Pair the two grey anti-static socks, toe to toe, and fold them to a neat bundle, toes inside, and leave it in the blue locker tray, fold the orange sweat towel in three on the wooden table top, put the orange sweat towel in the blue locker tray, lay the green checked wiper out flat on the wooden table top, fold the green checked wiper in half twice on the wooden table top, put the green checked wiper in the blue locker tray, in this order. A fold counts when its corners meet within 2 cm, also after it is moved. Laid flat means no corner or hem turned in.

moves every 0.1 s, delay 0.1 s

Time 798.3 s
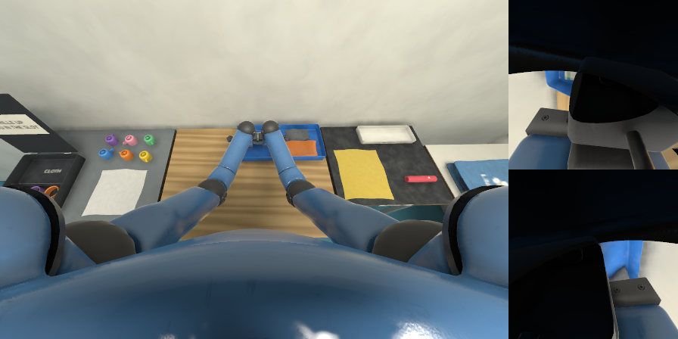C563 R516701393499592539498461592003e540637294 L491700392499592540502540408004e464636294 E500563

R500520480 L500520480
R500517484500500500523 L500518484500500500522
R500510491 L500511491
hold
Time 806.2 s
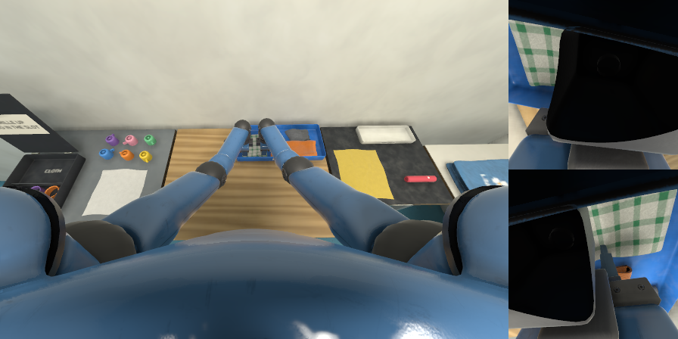C563 R513710387499600507497493600027e535623312 L486710386500600509503509400026e464625308 E500563

hold
R500499499 L500500497
R500497498 L500498495
R500500497 L500501496
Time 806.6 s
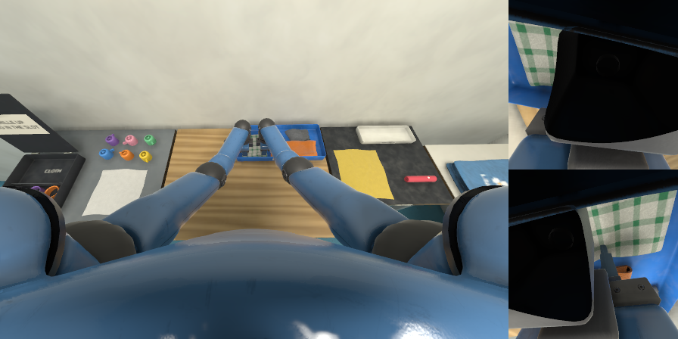C563 R513709386499600506497494600027e535624310 L486709385500600508503508400027e464627306 E500563

R500504498 L500504496
L500503497
R501503499
hold
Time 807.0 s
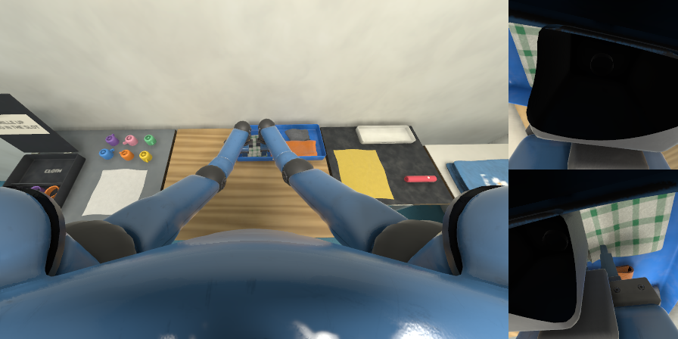C563 R513710386499600507497493600027e535624311 L486710384500600509503509400027e464628306 E500563

hold
R500503500496500500500 L500503500495500500500
R500503500493500500500 L500503500491500500500
R501502500 L499502500493500500500
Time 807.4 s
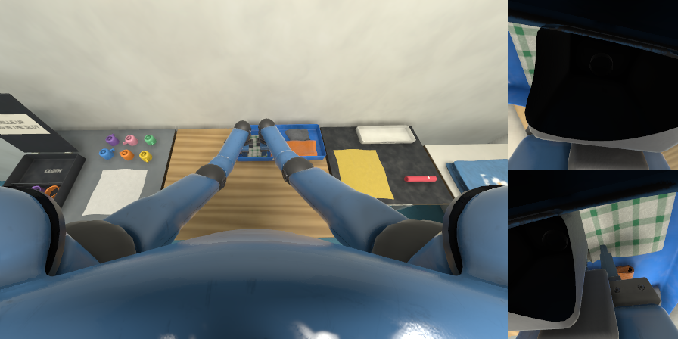C563 R513710386499600504497496600027e535621313 L486710384500600506503506400027e465625308 E500563

R501502500499500500504 L499502500497500500506
hold
hold
L500502499
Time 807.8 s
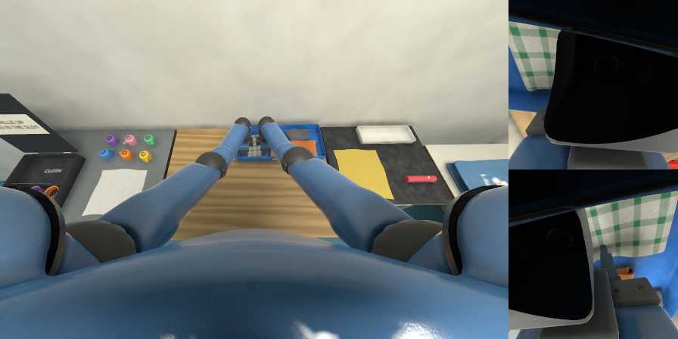C563 R513710386499600501497499600027e534616317 L486710384500600500503500400027e466619314 E500563

hold
hold
L500502500501500500500
R500503501503500500500 L500503500504500500500
